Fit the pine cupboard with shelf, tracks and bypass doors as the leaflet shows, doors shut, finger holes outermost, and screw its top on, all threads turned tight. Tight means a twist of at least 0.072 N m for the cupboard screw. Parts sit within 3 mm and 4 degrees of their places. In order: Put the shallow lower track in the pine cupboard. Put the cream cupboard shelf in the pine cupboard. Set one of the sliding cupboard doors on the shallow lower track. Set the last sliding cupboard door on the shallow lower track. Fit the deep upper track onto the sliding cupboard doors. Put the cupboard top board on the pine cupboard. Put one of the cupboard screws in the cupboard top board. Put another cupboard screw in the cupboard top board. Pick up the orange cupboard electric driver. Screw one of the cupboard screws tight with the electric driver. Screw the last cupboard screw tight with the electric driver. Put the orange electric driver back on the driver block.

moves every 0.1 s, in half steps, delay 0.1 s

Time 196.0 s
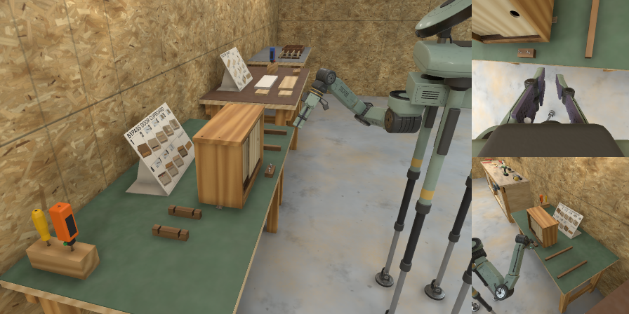C526 R572638611455587480512528595020e667638649

R552524573530466468500e541398506
R543520559525472474500e528418499
R530514541516480482500e520436496
R516508526512488490500e511458497
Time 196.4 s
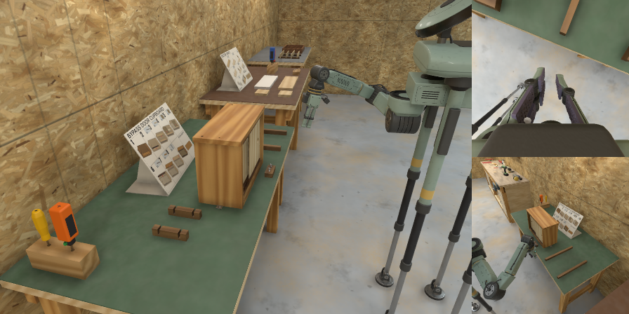C526 R584643628481598494489504599020e677616651

R508504512e507480498
hold
hold
R500500500
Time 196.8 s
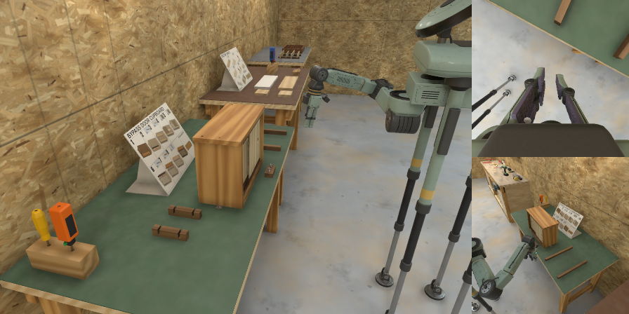C526 R586644632486599498484500599020e679610650

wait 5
B500501500
B500503499
R499500499 B501505498
B501507496
B501510495
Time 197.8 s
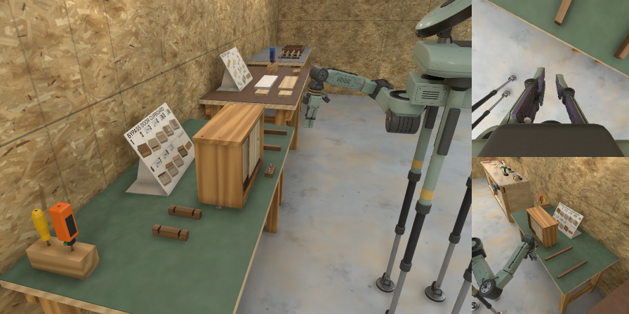C526 R586644631486599498484500599020e679610650

B501513493
R500500500 B501515492
B502518491
B502520490
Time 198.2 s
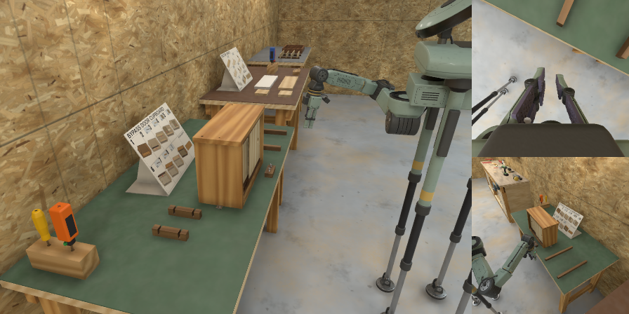C526 R585645629486599498486500599020e679610646

B502522489
B502524488
B503527487
B503529486
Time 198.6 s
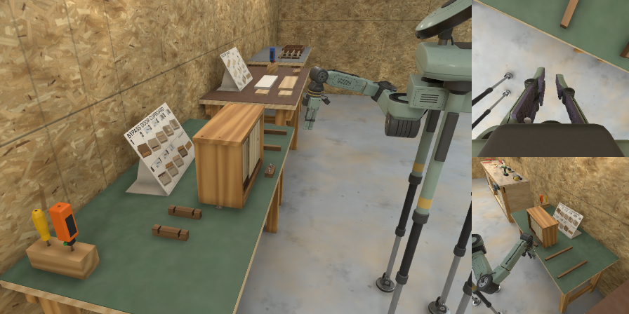C526 R584645625486599499489500599020e678610638

B503531484
B503532483
B504534483
B504537482
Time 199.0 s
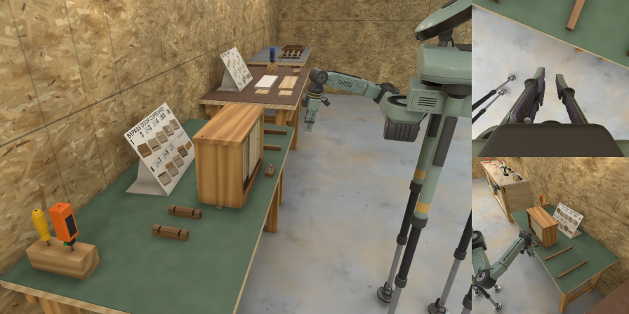C526 R582645619486599500494500600020e677610628

B504538481
B504539480
B504540479
B505541479
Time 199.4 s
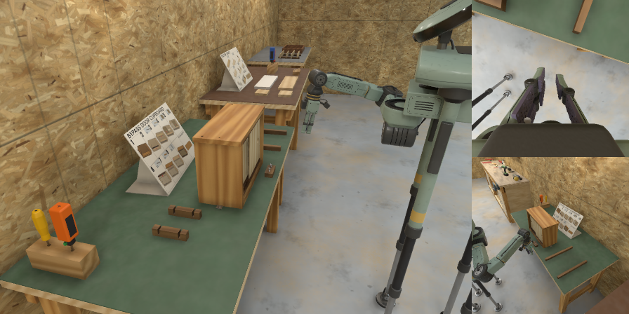C526 R580645612486599500500500600020e675610615

B505542479
B505544478
B504545478
B505545477
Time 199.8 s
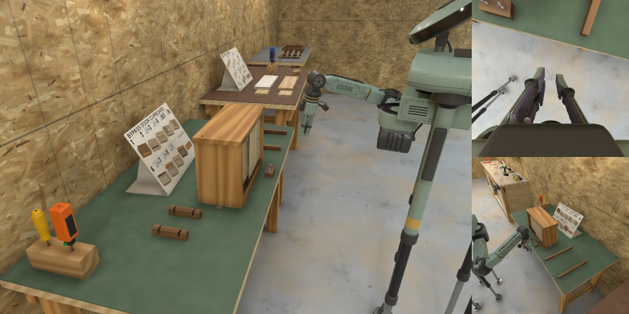C526 R576645604486599501506500600020e671610602

B505545477
B505545477
B505545477
B505546477
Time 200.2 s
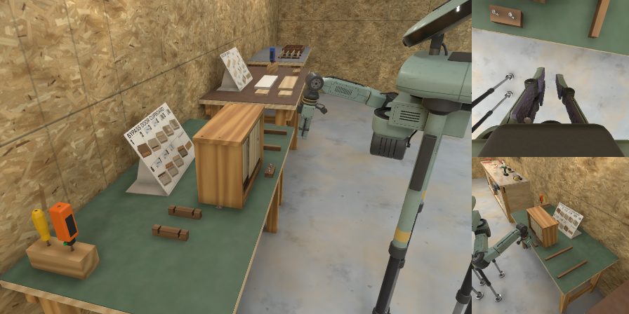C526 R572645596486599502513500599020e667610587

B505546477
B505546477
B505546477
B505544478
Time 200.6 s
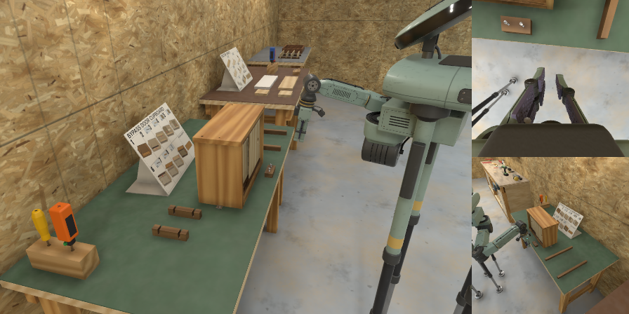C526 R568645589486599503519500598020e661610573

B505544478
B504543478
B504542478
B504541479
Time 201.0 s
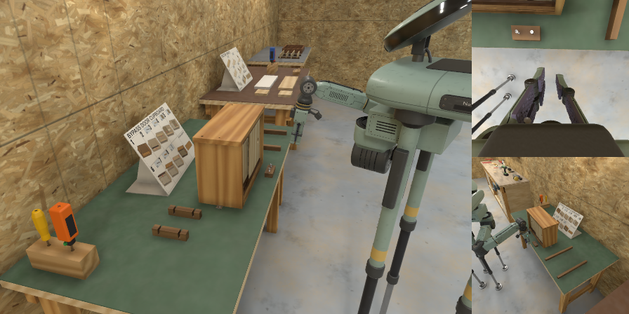C526 R562645581486599504527500596020e655610559

B504539480
B504538481
B504537482
B504535483
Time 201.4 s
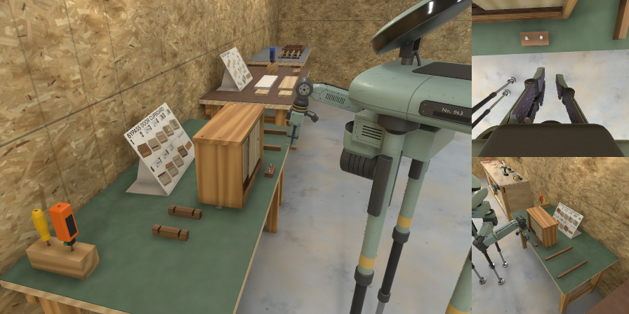C526 R557645575487599505533500595020e649610547

B504533483
B503531484
B503530485
B503528486
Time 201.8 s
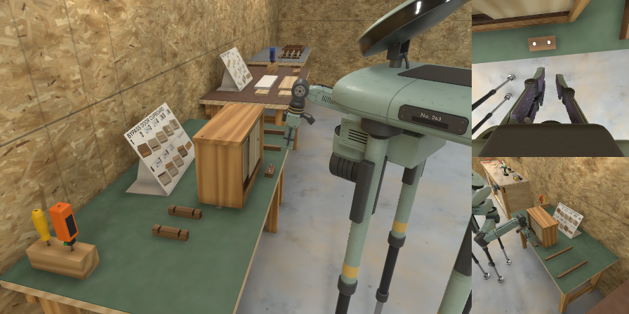C526 R553645570487599506537500593020e642610538

B502525487
B502523488
B502522489
B502519491
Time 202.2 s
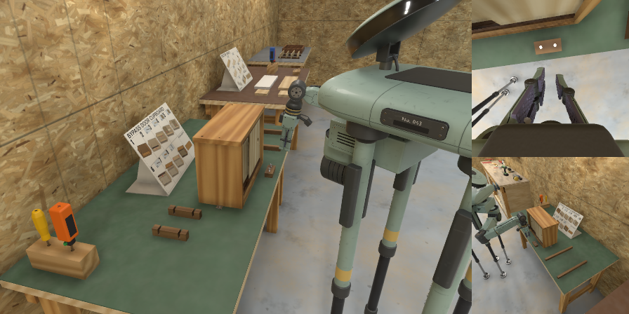C526 R549645566487599506541500591020e637610530

B502516492
B501514493
B501511494
B501509496
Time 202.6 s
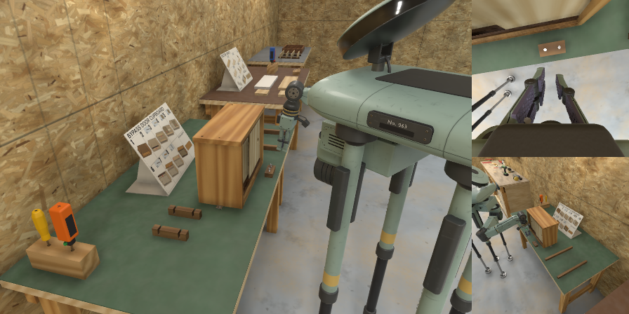C526 R547645564487599507544500590020e634610526

B501506497
B500504498
hold
hold
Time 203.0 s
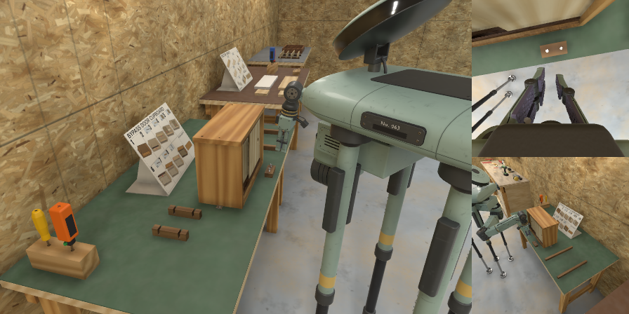C526 R546645563487599507544500590020e632610524

hold
R492514503
R482528505
R468548511
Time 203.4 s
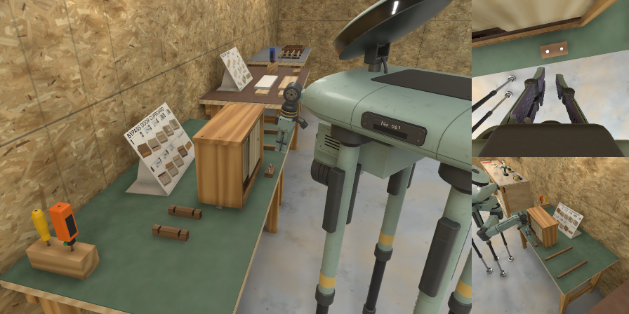C526 R544647563487599507544500590020e632611524

R459562514
R457568514e474526525
R458566513
R469548510
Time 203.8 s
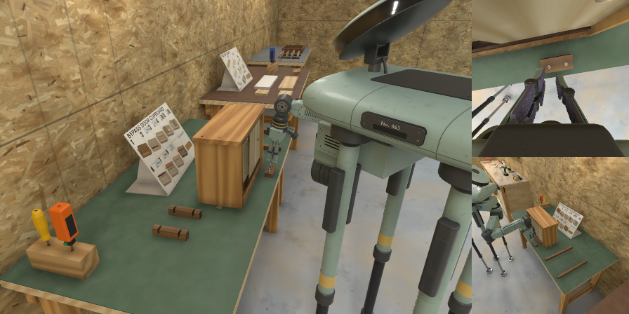C526 R536660566488599506544500590020e627616529

R480532506
R490514505
hold
hold
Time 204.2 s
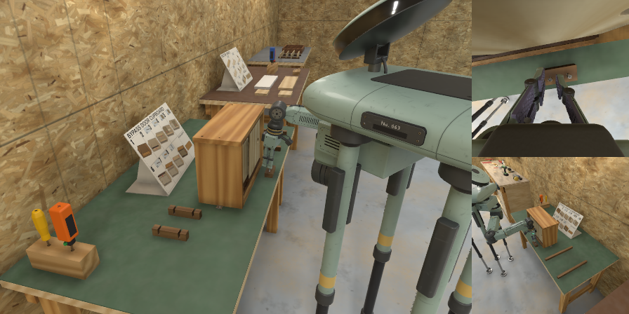C526 R532666568487599507544500590020e623620532

hold
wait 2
R503500500
hold
hold
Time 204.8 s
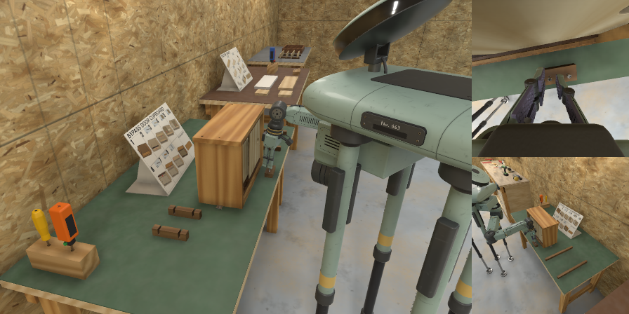C526 R532666568487599507544500590020e623620532

hold
R497508500
R496516499
R497518497
R499516499
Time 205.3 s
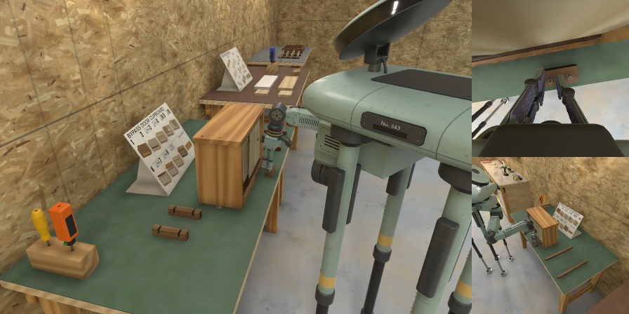C526 R532668567487599507544500590020e623621532

R500510500499498501500
hold
R500500500500500500500
R500498500500500500480
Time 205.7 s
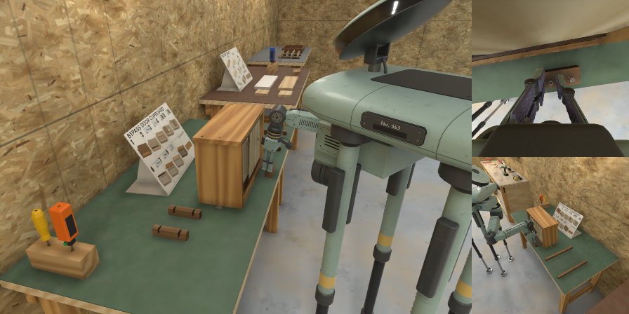C526 R532670567487599506544500590020e623623532

hold
hold
hold
hold
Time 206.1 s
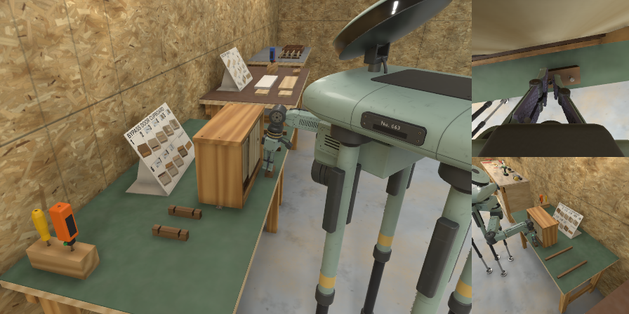C526 R532670567487599506544500590009e623623532

hold
hold
hold
R500482500
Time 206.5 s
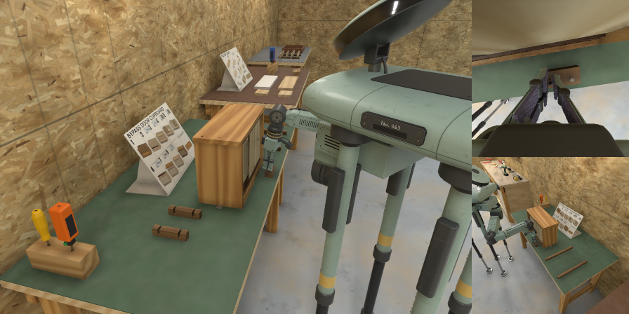C526 R532670567487599506544500590008e623623532

R499462499e497474503
R498438490e496460504
R495418479500496500500
R490400464500492500500
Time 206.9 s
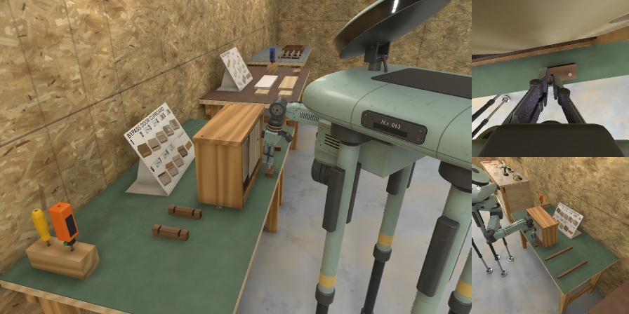C526 R531660566487599506543500590008e623618532

R488388451499490499500e487438505
R488384445499488499500e489428500
R487382444499488499500e491404489
R487384444500488500500e491404483
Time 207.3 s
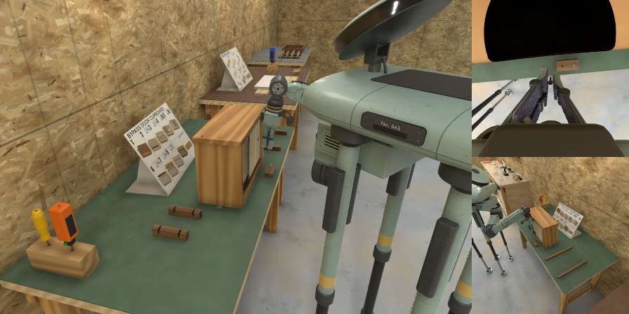C526 R529635555487599505536500593008e621605533

R487382444500488500500e480422489
R487382447497488500500e474434492
R485384445497488500500e469436493
R474388440500486500500e457436496
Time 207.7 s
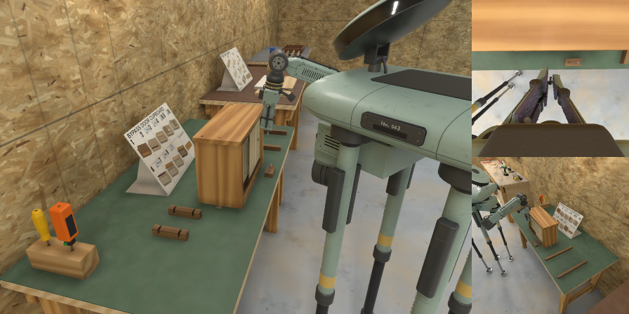C526 R526609543486599504528500596008e617587530

R458400436500482500500e445438501
R428434436499474499500e420456518
R402472436499468499500e398476533
R386494437499466501500e391480532
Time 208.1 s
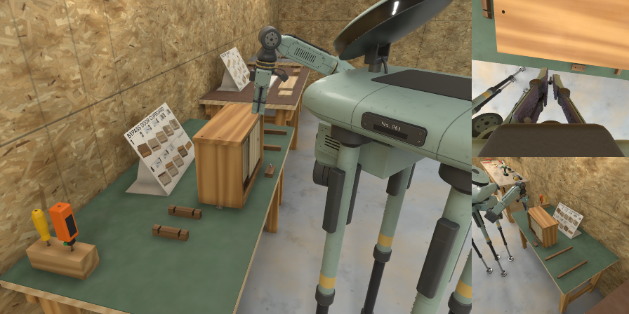C526 R515591530486599502512499599008e605574531

R382502439499466501500e390482524
R392504443500466503500e396484512
R402508450500470503500e404490506
R425512463500478503500
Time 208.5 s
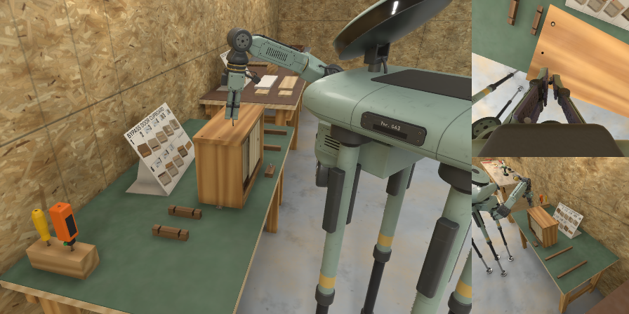C526 R490592516487599498487500599008e581570535

R447520475500484503500e442516512
R471526487e468524514
R488528495499496501500e490518510
R497518497e500510506
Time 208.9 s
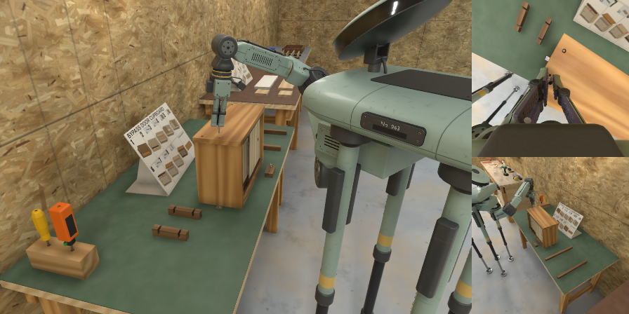C526 R480596512486599497477500597008e568572537

R500506500500500500500
hold
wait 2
R501502501499500501500
R503506503497500503500
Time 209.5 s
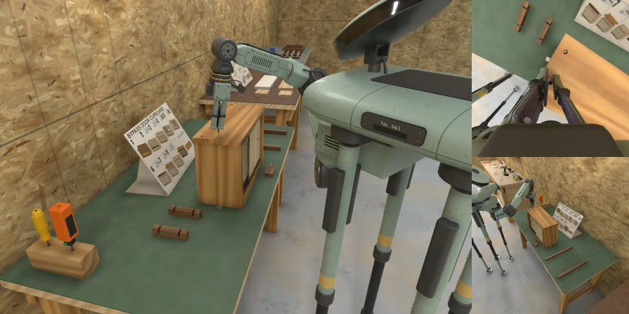C526 R480598511486599497476500597008e568573538

R503508503
R501508501497500500500
R500510500
R500510500
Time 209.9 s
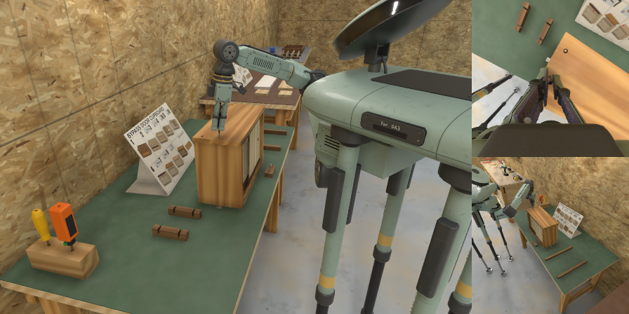C526 R481599512485599495476501597008e569575539

R500510500
R500510500
R500510500
R500510500
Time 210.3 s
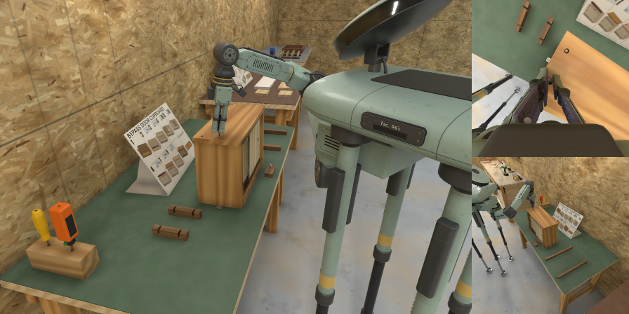C526 R481602512485599494476502597008e570576540

R500512500
R500512500
R500510500
R500510500
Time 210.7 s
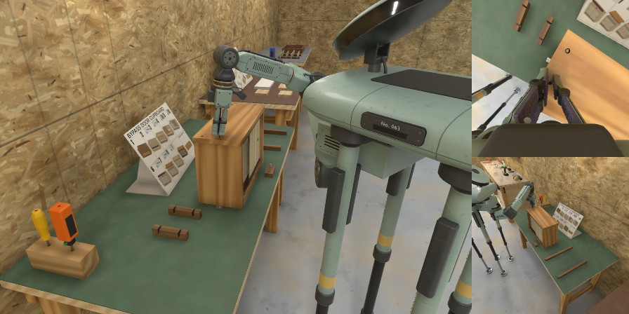C526 R481604512485599495477502597008e570577540

R500510500
R500508500
hold
hold
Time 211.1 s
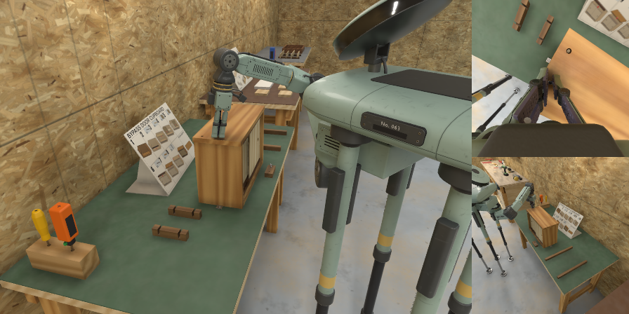C526 R481606512485599495476502597008e570578541

R501500501
hold
R500500500
hold
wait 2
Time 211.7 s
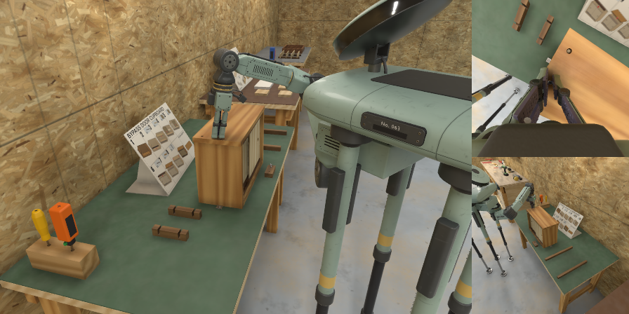C526 R481606512485599494476502597008e570578541

R501500501
hold
R501500501500500500514
R501500501500500500512
hold
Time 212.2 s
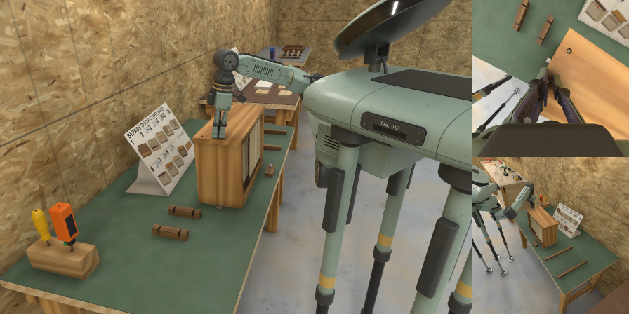C526 R481606512485599494476502597009e570579541

hold
R499496499
R500478500
R509462505500502500500
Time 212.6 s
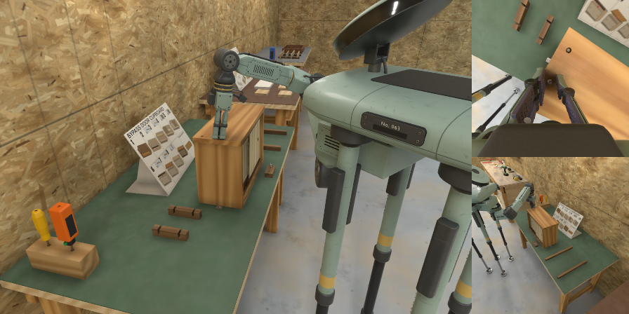C526 R481606512485599494476502597020e570578541

R530458520500512500500
R556464536500524500500e559486489
R584476554501534499500e589492487
R601486564501542499500e604502485
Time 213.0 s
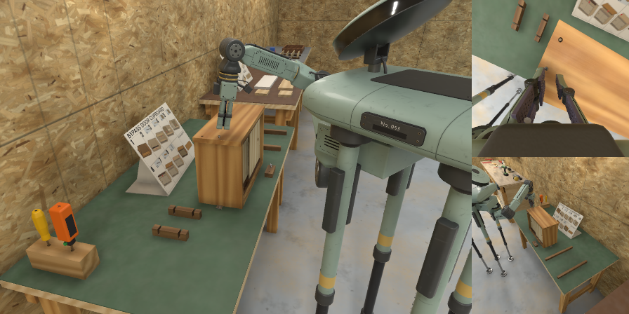C526 R487598516484599496486502599020e576576539

R610492573501546499500e610508479
R612494574500546497500e605512472
R612496574500546497500e598512465
R603508574501542496500e585518467
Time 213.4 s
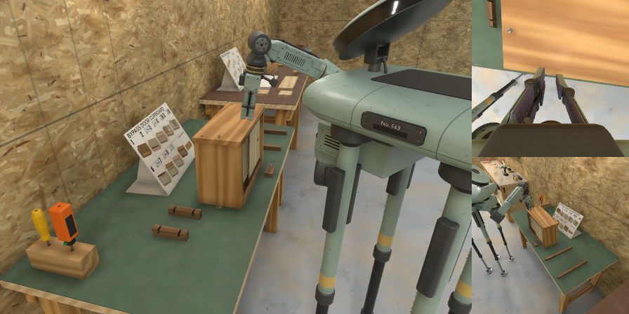C526 R511595531484599502519501598020e600577535

R585542576503534497500e571536479
R556576574501522499500e561530478
R532602571e548532484
R519612564e528544499
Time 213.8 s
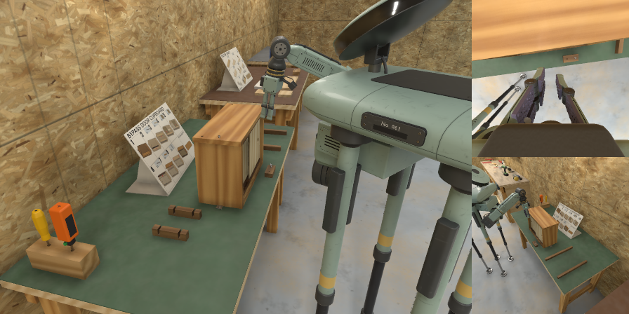C526 R529604547486599506543501590020e617583529

R512618563e516562512
R511620565e512566514
R509618563e512566511
R511618562e506564511
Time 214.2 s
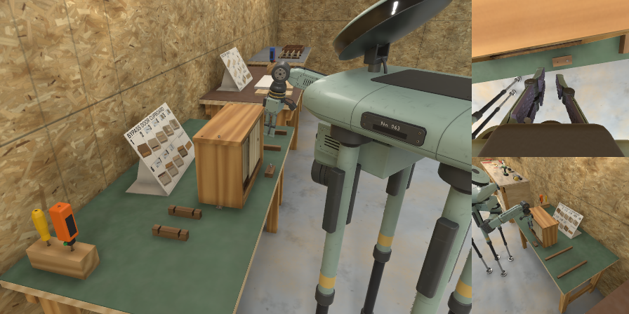C526 R532628561487599506543501590020e622595530

R509612558e502558510
R508608554e500558508
R504594539e500550506
R501574525e495536506
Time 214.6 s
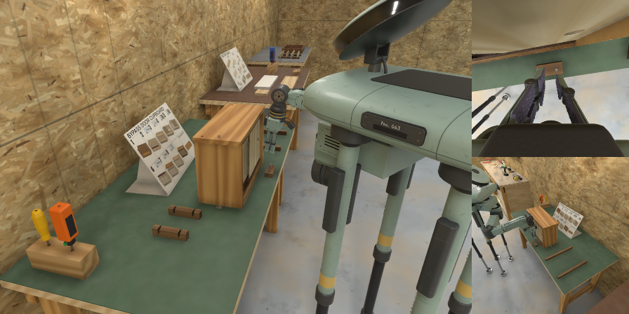C526 R535653574487599506544501590020e623609532

R498556511
R496536504
R499516501
hold
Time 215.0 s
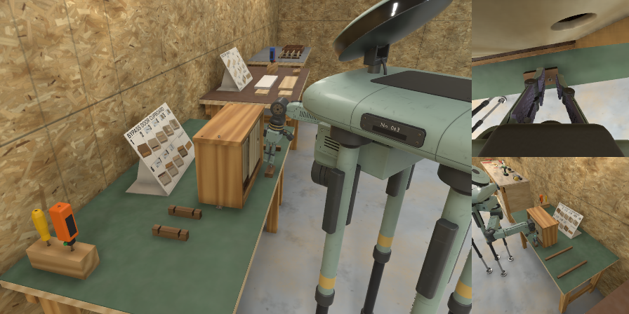C526 R534666577487599506543500590020e622615533

hold
R499508499499502499500
R498516496
R500518497
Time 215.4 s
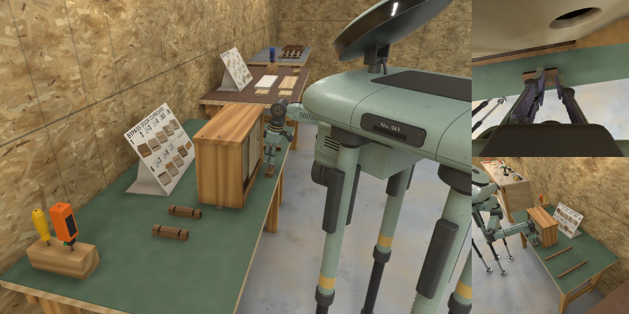C526 R535667577487599506544500590020e622616533

R501516499501502499500
hold
R500504500500500500500
hold
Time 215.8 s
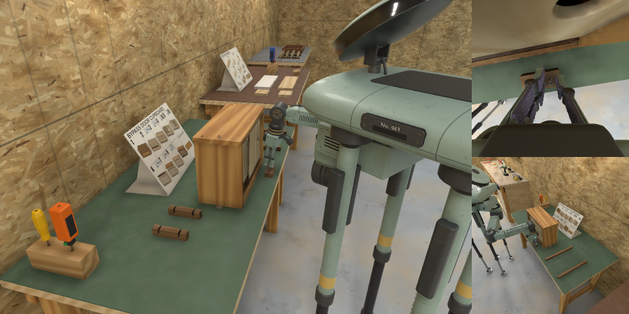C526 R535670577488599506545500589020e622617533

R500500500500500500480
hold
hold
hold
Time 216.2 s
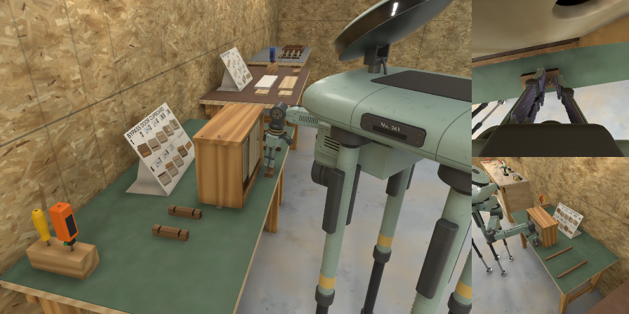C526 R535670577488599506545500589015e622617533

hold
hold
hold
hold
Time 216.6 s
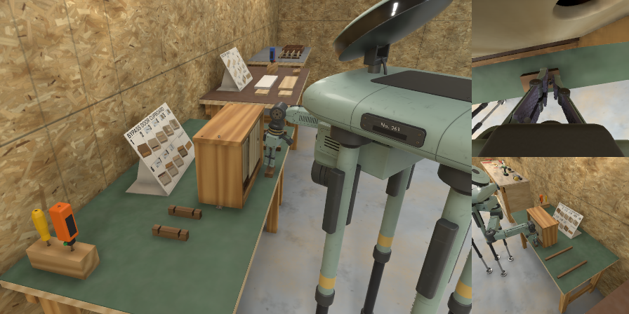C526 R535670577488599506545500589008e622617533

hold
hold
R500480500
R500458500e500476500
R502430504e496460502
